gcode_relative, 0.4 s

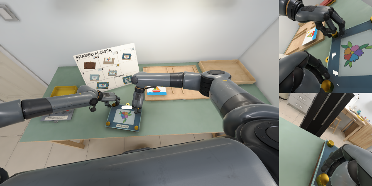R 424 -58 800, 0 1 -100, -91 42 1, 31, tips 17 23 124, 26 70 124, 6 71 124, -13 41 66. L 478 118 800, -1 0 -100, -27 96 0, 30, tips 16 -23 124, 26 -69 125, 6 -70 124, -13 -40 66. Base. Head -9 57. Camera 119 -11 1469, 54 -8 -84, -16 -99 0

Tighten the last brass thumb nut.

T1 G91 G1 X-1.0 Y0.0 Z1.5 A-0.5 B0.1 C-0.2 S26.3
T1 M100 (thumb) 0.1 3.4 0.0
T1 M100 (index) -0.4 -3.8 0.0
T1 M100 (middle) 0.0 -2.4 0.0
T2 G91 G1 X0.9 Y0.4 Z4.0 A0.0 B0.0 C0.0 S25.0
T2 M100 (thumb) 1.3 -4.2 0.5
T2 M100 (index) -0.2 2.5 -0.2
T2 M100 (middle) 0.0 2.6 0.1
